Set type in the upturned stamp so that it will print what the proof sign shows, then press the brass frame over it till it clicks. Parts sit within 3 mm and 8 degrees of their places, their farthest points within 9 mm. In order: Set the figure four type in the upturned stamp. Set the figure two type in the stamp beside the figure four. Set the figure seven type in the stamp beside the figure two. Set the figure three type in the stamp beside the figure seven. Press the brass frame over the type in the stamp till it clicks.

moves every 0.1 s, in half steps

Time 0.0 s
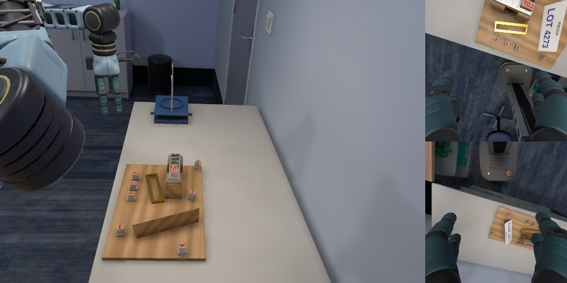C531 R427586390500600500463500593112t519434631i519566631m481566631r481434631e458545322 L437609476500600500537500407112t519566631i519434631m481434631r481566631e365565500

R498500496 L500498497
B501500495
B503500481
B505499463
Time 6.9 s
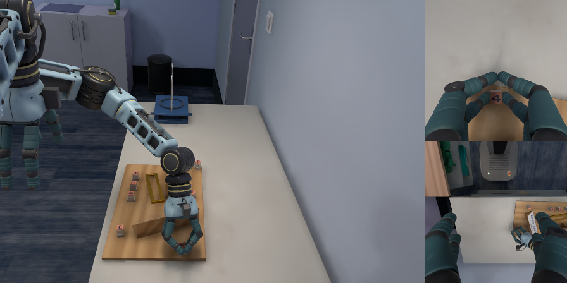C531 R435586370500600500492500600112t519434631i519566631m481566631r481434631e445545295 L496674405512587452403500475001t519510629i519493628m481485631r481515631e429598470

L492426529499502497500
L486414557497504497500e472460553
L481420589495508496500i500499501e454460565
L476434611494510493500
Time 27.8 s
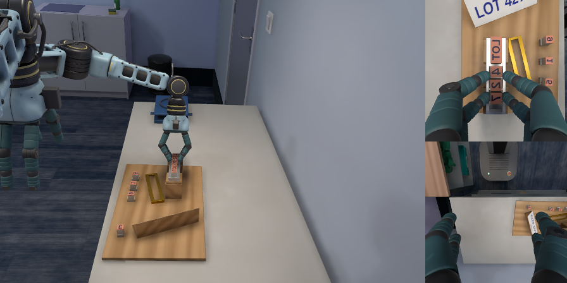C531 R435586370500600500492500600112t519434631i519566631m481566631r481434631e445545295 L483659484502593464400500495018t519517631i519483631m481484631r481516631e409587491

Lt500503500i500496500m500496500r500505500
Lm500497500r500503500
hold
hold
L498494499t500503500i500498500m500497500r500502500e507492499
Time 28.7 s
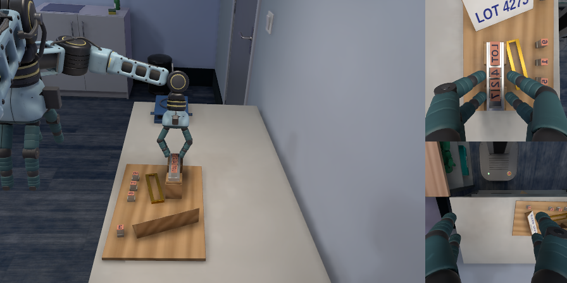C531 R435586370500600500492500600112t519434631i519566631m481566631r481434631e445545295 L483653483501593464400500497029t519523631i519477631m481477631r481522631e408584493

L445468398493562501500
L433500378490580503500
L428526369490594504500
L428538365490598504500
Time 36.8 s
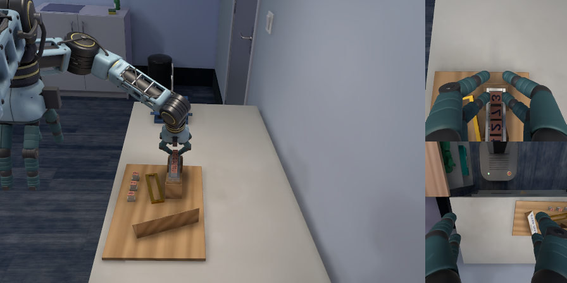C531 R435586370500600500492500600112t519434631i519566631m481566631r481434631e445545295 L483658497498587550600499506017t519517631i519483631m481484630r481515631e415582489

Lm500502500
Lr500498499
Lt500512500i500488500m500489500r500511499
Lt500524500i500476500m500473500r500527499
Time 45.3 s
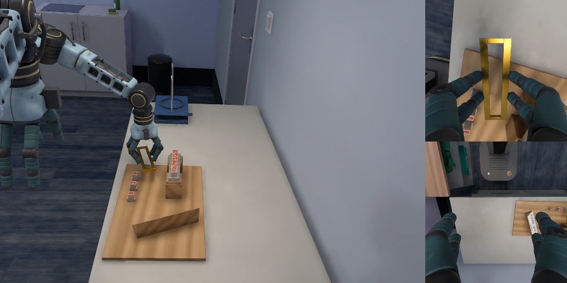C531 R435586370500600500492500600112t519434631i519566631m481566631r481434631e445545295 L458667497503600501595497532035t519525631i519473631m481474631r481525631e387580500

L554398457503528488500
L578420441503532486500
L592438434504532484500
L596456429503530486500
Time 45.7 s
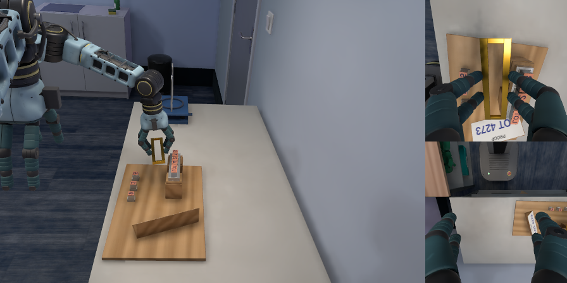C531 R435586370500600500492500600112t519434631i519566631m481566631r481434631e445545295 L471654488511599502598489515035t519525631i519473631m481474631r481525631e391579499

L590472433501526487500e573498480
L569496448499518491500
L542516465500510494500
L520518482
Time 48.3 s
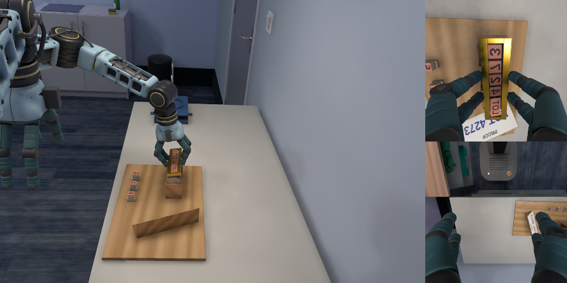C531 R435586370500600500492500600112t519434631i519566631m481566631r481434631e445545295 L484659480516599500599484504035t519525631i519473631m481474631r481525631e403580496

L502502496500500522500
L501504498499500523500
L499506497500500517500
L499506497500500511500
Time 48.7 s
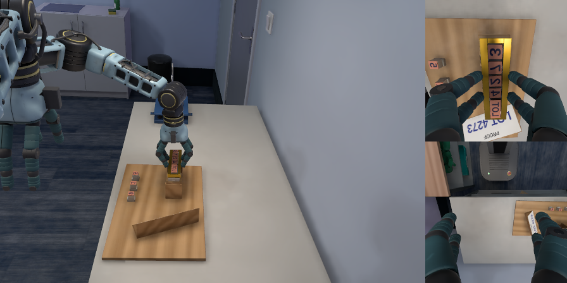C531 R435586370500600500492500600112t519434631i519566631m481566631r481434631e445545295 L484660480505600500600495504035t519525631i519473631m481474631r481525631e409581493

L497506497
L498506499501500503500
L499506497
L499506497
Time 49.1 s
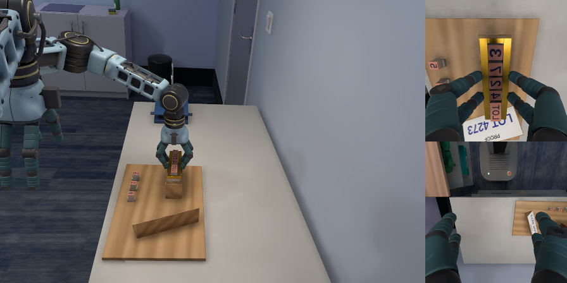C531 R435586370500600500492500600112t519434631i519566631m481566631r481434631e445545295 L484661480503600500600497504035t519525631i519473631m481474631r481525631e410582492

hold
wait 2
L496498498
hold
hold
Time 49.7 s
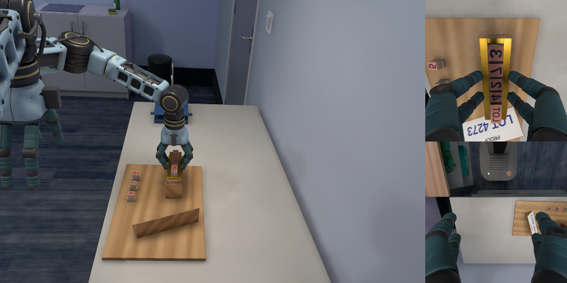C531 R435586370500600500492500600112t519434631i519566631m481566631r481434631e445545295 L484662480503600500600497504035t519525631i519473631m481474631r481525631e410582492

L499502497t500497499i500504499m500505499r500495499
L499504497i500505499m500506499r500494499
L499506497t500487496i500521494m500521494r500479493
L497506497t500477491i500534485m500534485r500466484
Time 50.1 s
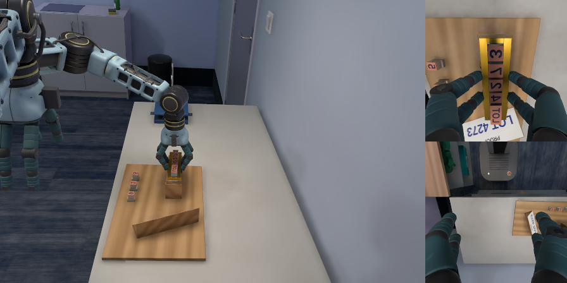C531 R435586370500600500492500600112t519434631i519566631m481566631r481434631e445545295 L484663480503600500600497504034t519524630i519474631m481474631r481524631e411582491

L497510497t500473489i500540480m500540480r500460479
L498514499i500539481r500461480
L498520499t500476490i500537482m500537482r500463481
L498526499i500536483r500463482
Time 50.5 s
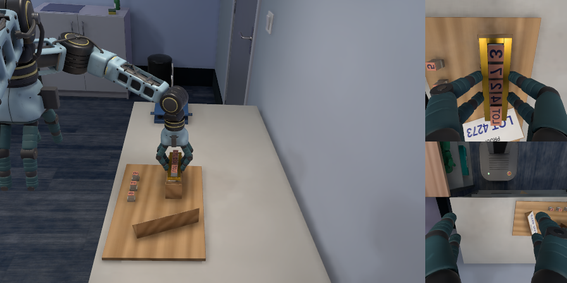C531 R435586370500600500492500600112t519434631i519566631m481566631r481434631e445545295 L484663480503600500600497504032t519523630i519475630m481475630r481524631e411583491

L498530499t500476491
L498532499
L498532499
L498532499t500475490i500537482r500463481
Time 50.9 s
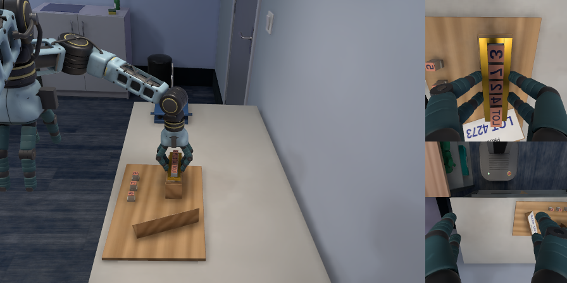C531 R434586369500600500492500600112t519434631i519566631m481566631r481434631e445545295 L484664480503600500600497504032t519524630i519475630m481475630r481524631e412583491

hold
L498530499
L498520499
L498512499t500481493i500529488m500529488r500470487
L498502499t500493498i500510497m500511497r500489497
L498496499t500499500i500501500m500501500r500499500
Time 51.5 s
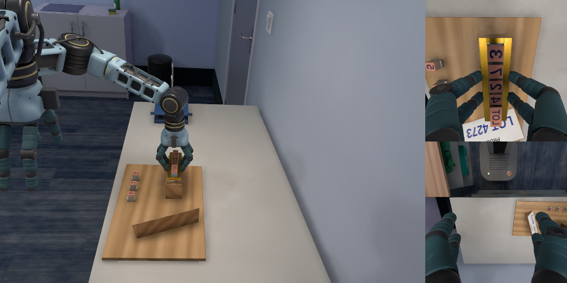C531 R435586370500600500492500600112t519434631i519566631m481566631r481434631e445545295 L484663480503600500600497504033t519524630i519474630m481474630r481524630e411583491

L496490498t500499500i500501500m500501500r500499500
L496488498t500499500r500499500
Li500503500m500503500r500496500
Lt500496500i500509499m500509499r500491498
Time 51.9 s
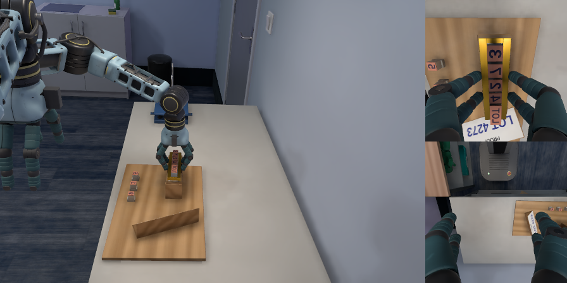C531 R435586370500600500492500600112t519434631i519566631m481566631r481434631e445545295 L484663480503600500600497504037t519525630i519472631m481473631r481526631e410583492

Lt500493499i500512498m500512498r500487497
Lt500494499i500511498r500489497
Lt500496499i500507498m500507498r500491498
Lt500497500i500505499m500505499r500494499
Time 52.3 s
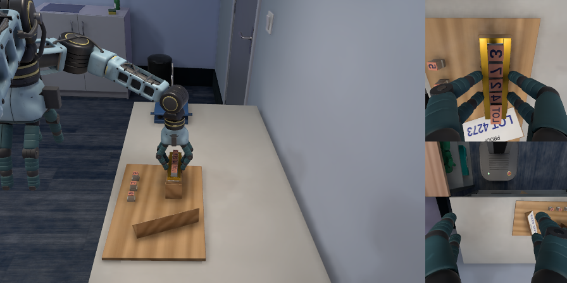C531 R435586370500600500492500600112t519434631i519566631m481566631r481434631e445545295 L484662480503600500600497504035t519525631i519473631m481474631r481525631e410583492

L499494497t500499500i500502499m500503499r500496499
L499490497m500502499r500497499
Lt500499500i500501500m500501500r500498500
L497492497
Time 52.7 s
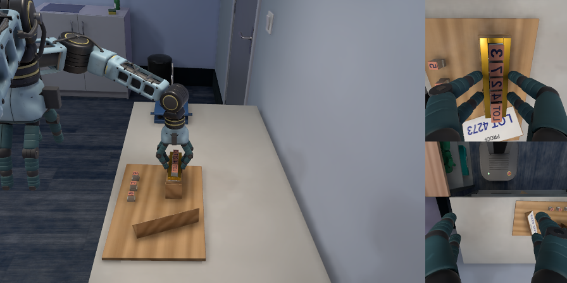C531 R435586370500600500492500600112t519434631i519566631m481566631r481434631e445545295 L484661480503600500600497504035t519525631i519473631m481473631r481525631e410582492

Lt500501500i500501500
Lt500501500i500502500m500502500r500500499
Li500501500m500501500r500502500
Lt500501500m500499500
Lt500506500i500494500m500494500r500507500
Lt500515500i500485500m500484500r500515500
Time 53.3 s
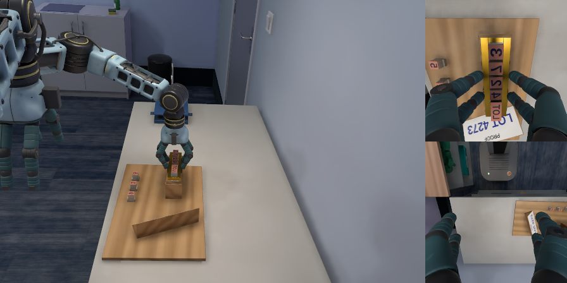C531 R435586370500600500492500600112t519434631i519566631m481566631r481434631e445545295 L484661480503600500600497504038t519527631i519473631m481473631r481527631e410582492

Lm500486500r500514500
hold
Li500496500
Lm500499500
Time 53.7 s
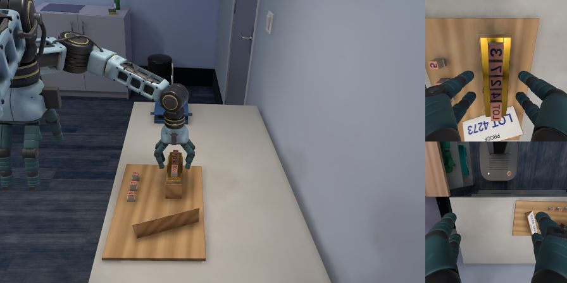C531 R435586370500600500492500600112t519434631i519566631m481566631r481434631e445545295 L484661480503600500600497504064t519540631i519460631m481460631r481540631e410582492

L498496499
L498482499
L498462499e497482503
L497436497
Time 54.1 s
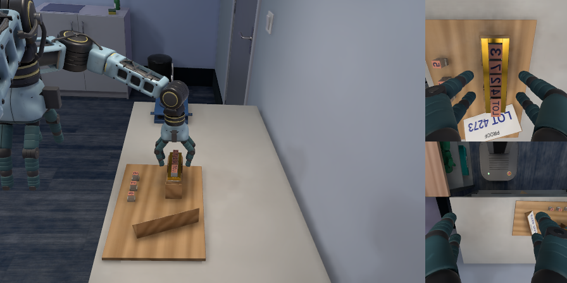C531 R435586370500600500492500600112t519434631i519566631m481566631r481434631e445545295 L484658480503600500600497504064t519540631i519460631m481460631r481540631e410581492

L495414496
L489398489
L480394481
L470402473
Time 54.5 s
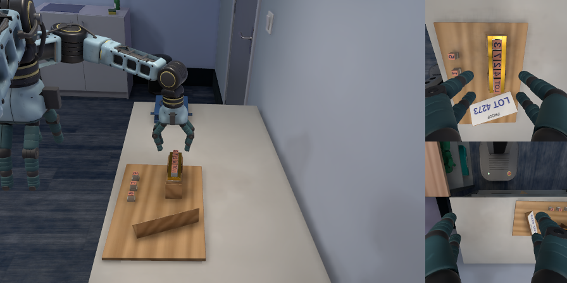C531 R435586370500600500492500600112t519434631i519566631m481566631r481434631e445545295 L482642478503600500600497504064t519540631i519460631m481460631r481540631e407577494

L463416468
L465436469
L471456475
L482474482
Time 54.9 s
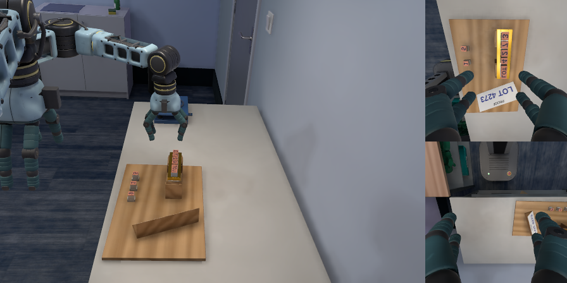C531 R435586370500600500492500600112t519434631i519566631m481566631r481434631e445545295 L477632474503600500600497504064t519540631i519460631m481460631r481540631e402574496

hold
hold
hold
hold
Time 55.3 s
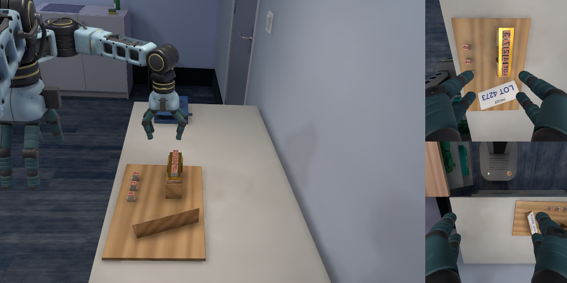C531 R435586370500600500492500600112t519434631i519566631m481566631r481434631e445545295 L477631473503600500600497504064t519540631i519460631m481460631r481540631e402574496

hold
hold
hold
hold
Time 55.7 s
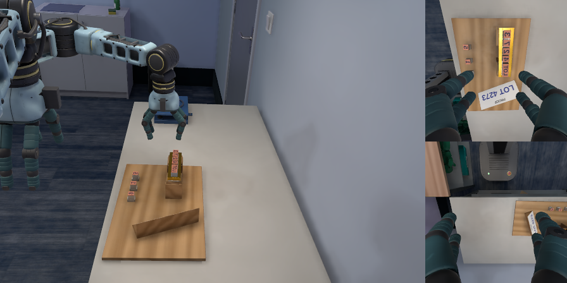C531 R435586370500600500492500600112t519434631i519566631m481566631r481434631e445545295 L476631473503600500600497504064t519540631i519460631m481460631r481540631e402574496

done
